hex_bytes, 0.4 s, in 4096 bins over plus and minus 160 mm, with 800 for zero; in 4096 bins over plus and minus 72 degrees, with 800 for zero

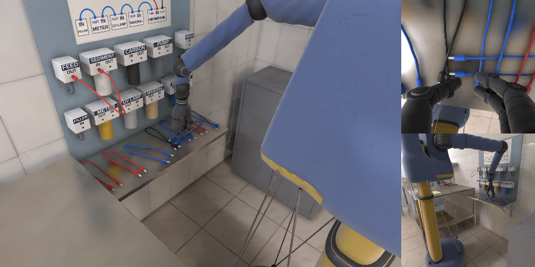R -68 823 1179, -1 100 0, 60 1 80, 25, tips 0 -24 176, 15 23 178, -15 23 178. Base. Camera 1644, 3 57 82, 100 -4 0

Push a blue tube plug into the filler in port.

74AABB87280A80C879D5B800800800800800800800800800800800800
